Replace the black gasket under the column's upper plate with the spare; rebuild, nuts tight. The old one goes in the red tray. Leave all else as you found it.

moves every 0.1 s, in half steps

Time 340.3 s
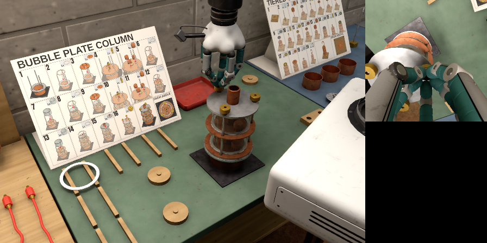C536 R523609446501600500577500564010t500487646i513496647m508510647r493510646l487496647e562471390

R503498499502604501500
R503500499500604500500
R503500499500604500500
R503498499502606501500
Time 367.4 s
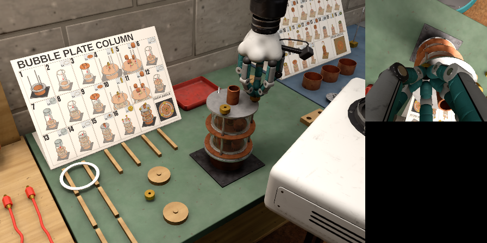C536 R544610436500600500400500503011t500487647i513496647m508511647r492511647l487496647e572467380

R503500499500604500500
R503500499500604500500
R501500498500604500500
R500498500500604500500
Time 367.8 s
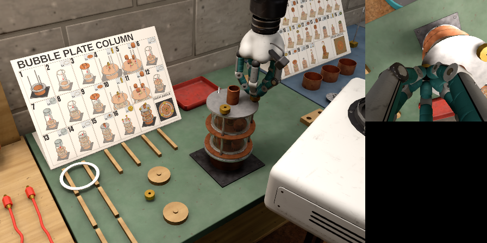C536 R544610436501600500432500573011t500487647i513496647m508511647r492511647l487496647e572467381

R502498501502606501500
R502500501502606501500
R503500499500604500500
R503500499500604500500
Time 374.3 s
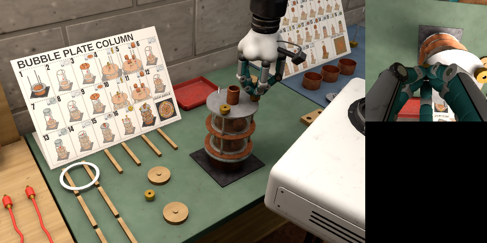C536 R544610436500600500407500536010t500487647i512496647m507510647r492511647l488496647e572467380

R502500501500604500500
R501500498500604500500
R501500498502604501500
R503498499502604501500
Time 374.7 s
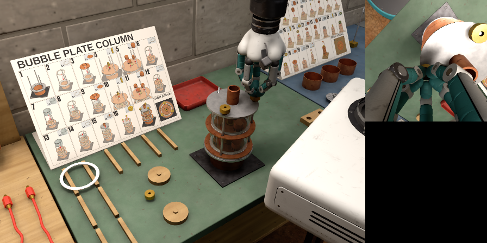C536 R544610436500600501460500592010t500487647i512496647m507510647r492511647l488496647e572467380

R502498501500604500500
R502500501500604500500
R500500500500604500500
R501500498500606500500
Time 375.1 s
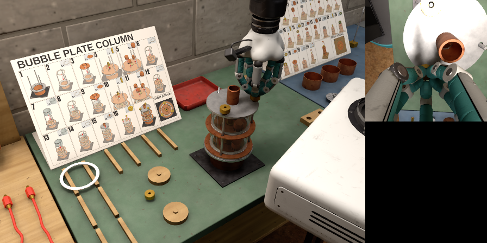C536 R544610436501600500527500596010t500487647i512496647m507510647r492511647l488496647e572467380

R503498499500606500500
R503498499502604501500
R502500501502604501500
R502500501500604500500
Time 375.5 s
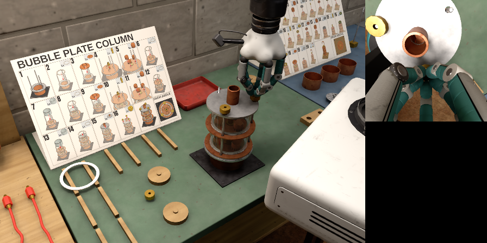C536 R544610436500600500588499548010t500487647i512496647m507510647r492511647l488496647e572467380

R502498501500604500500
R501498498502604501500
R501500498502604501500
R503500499500606500500
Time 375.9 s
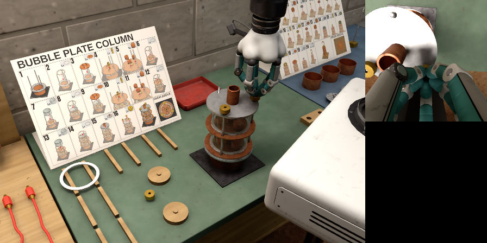C536 R544610436500600500592500462010t500487647i512496647m507510647r492511647l488496647e572467380

R502498501500606500500
R502502501500584500500
R501512498500542500500
R501514498500492500500
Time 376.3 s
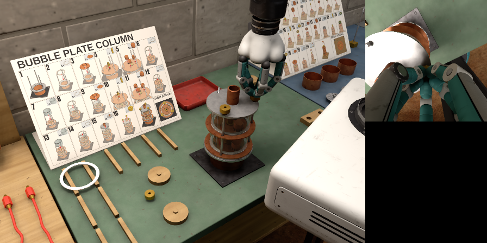C536 R544610436500600500565500424010t500487647i512496647m507510647r492510647l488496647e572467381

R503510499500440500500
R503510499500406500500m501500500
R502510501500394500500
R502510501500392500500
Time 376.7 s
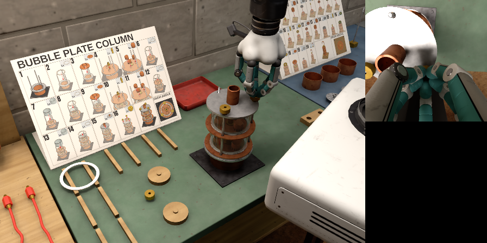C536 R544610436500600501598500480010t500487647i512496647m507510647r492510647l488496646e572467381

R502510501498392499500l499501500
R502510501498392499500r501501500
R503510499500392500500
R503510499499392502500
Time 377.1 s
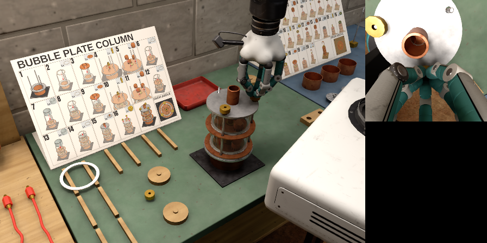C536 R544610436500600501583499556010t500487647i512496646m507510646r492510646l488496646e572467381

R503510499498392499500
R502510501498394499500
R502510501498394499500i501500500r502502500
R502510501500392500500l499501501
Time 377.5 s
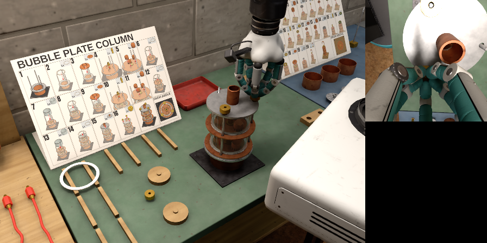C536 R544610436500600500528500596010t500487647i512496646m507510646r492510646l488495646e572467381

R502510501500392500500r502502501l499502501
R502510501500394500500m501501501
R502510501498392499500i501501501r500501501l498502501
R502510501498392499500
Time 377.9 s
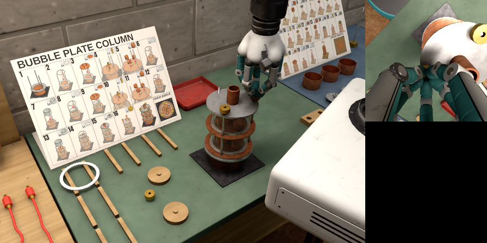C536 R544610436500600500442500582009t500487647i513496646m508510646r493510646l489495646e572467381

R502510501500392500500i500501501
R502510501500392500500r499501501l497502501
R502510501500394500500
R501510503500394500500m501501501l497502501
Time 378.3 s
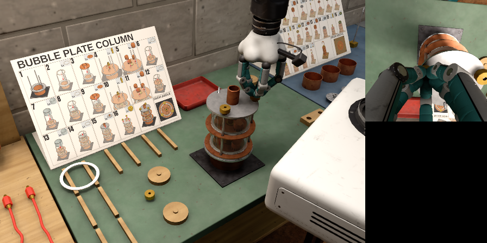C536 R544610436500600500403500526009t500487647i512496646m507510646r493510646l488496646e572467381

R501510503500392500500r499502501
R501510503501392498500
R501510503501392498500
R499510502500392500500m501501501l498501501
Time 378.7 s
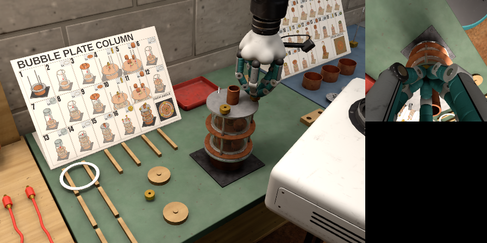C536 R544610436500600500419500441010t500487647i512497647m507510646r493510646l488497646e572467381

R499510502500394500500r500501501l500500501
R500510500500394500500r500501500
R500510500500392500500l500499500
R500510500500392500500i500499501m501501501l499499500
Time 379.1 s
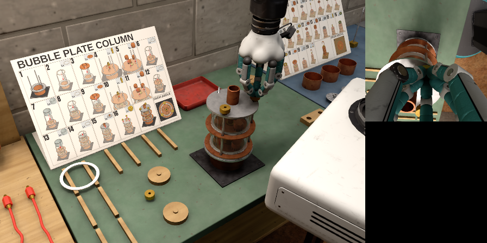C536 R544610436500600500475500403010t500487647i513497647m507511647r493511646l488497647e572467381

R500510500500400500500
R500510500500436500500
Ri500498500
R500510500499494502500r500499500
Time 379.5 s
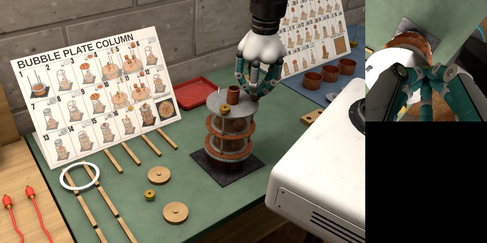C536 R544610436501600500522500403010t500487647i512497647m507511647r492511646l488496646e572467381

hold
Rm502501501
Ri500498501
R500502500m502501501
R500494500500506500500i499497501
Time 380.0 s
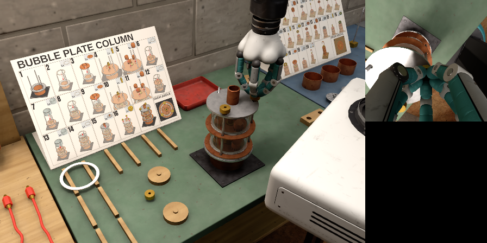C536 R544610436500600500523500403010t500487647i513497647m508511647r492510647l488496646e572467381

R500494500500542500500m501500500
R502496501500582500500i499500500m499499500
R502498501502600501500i500501499
R502498501502604501500
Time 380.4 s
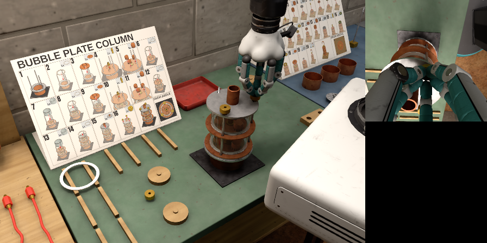C536 R544609436500600501462501407010t500487647i512495647m508510647r492510647l487496647e572467380

R503498499500606500500
R503500499500606500500
R500500500500604500500m500500499
R500500500500604500500
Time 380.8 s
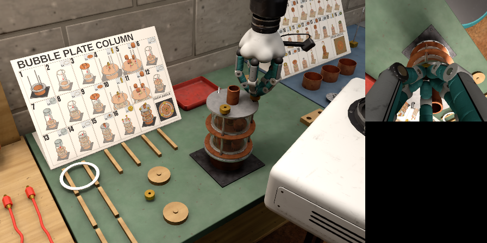C536 R544609436500600500412500453010t500487647i513496647m508510647r492510647l487496647e572467380

R502500501500604500500
R503500499500604500500
R503498499500604500500
R501498498502604501500
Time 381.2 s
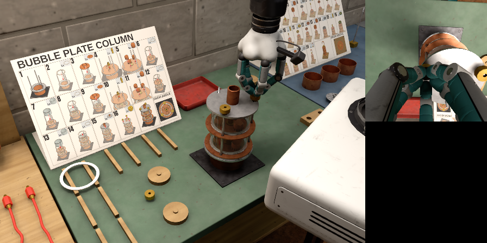C536 R544609436501600500408500539010t500487647i513496647m508510646r492510647l487496647e572467380

R500500500502606501500
R502500501500606500500
R502500501499604502500
R503500499500604500500
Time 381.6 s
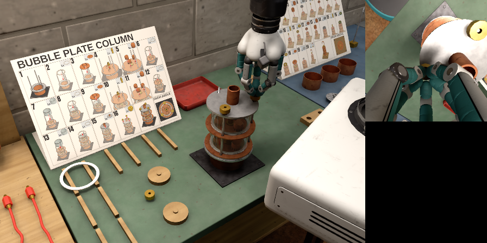C536 R544609436500600500454500589010t500487647i513496647m508510646r492510647l487496647e572467380

R503498499500604500500
R500498500500604500500
R502500501500604500500
R503500499502604501500
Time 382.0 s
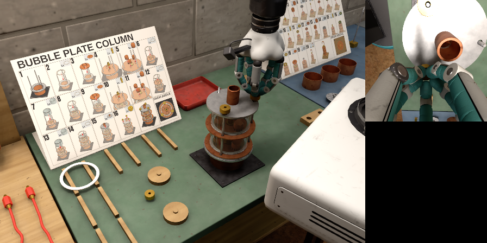C536 R544609436501600500540500591010t500487647i513496647m508510646r492510647l487496647e572467380

R503498499502604501500
R501498498500604500500
R500500500500606500500
R502500501500606500500
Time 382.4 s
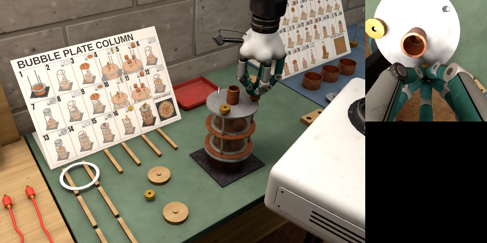C536 R544609436501600500594500535010t500487647i513496647m508510646r492510647l487496647e572467380

R502498501502604501500
R503498499502604501500
R501500498500604500500
R503500499500604500500
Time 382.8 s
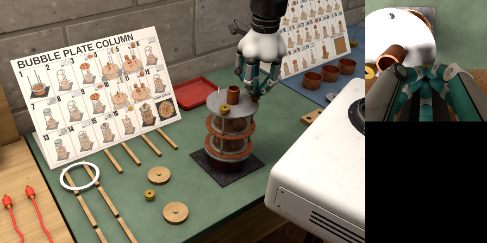C536 R544609436500600500591500458010t500487647i513496647m508510646r492510647l487496647e572467380

R502500501500604500500
R502504501500578500500
R501512498500534500500
R501512498500480500500
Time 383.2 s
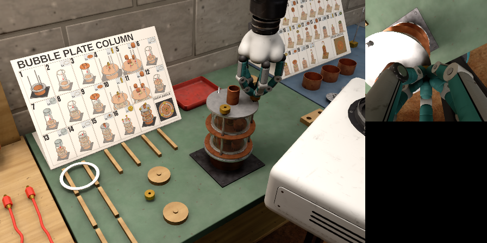C536 R544610436500600500564500423010t500487647i513495647m508510646r493510646l488496646e572467381

R503510499500430500500i499501500
R503510499500402500500r500501501
R503510499500394500500
R502510501500392500500m499500501l499501501
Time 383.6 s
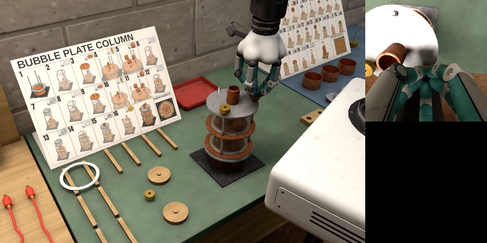C536 R544610436500600500599500484010t500487647i513496647m508510646r493509646l488495646e572467381

R502510501500392500500i498501499l499502501
R502510501500394500500r500502501
R502510501500394500500i499500499
R502510501500392500500m500501501
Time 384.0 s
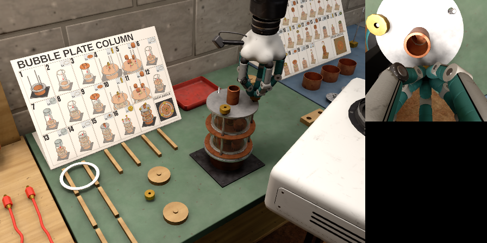C536 R544610436500600501581500559009t500487647i513496647m507510646r492509646l488495646e572467381

R502510501500392500500
R502510501498392499500l500503501
R502510501498392499500m501501501r500501500
R502510501500392500500
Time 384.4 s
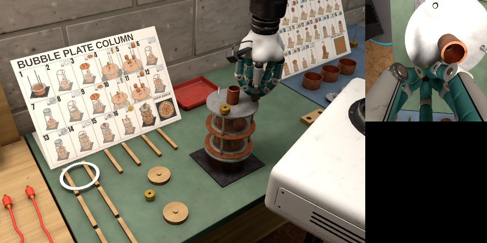C536 R544610436501600500514500599010t500487647i513496647m507510647r492510646l488495647e572467381

R502510501500392500500
R502510501500394500500m501502501l499504501
R501510503499394502500i499501500
R501510503497392501500
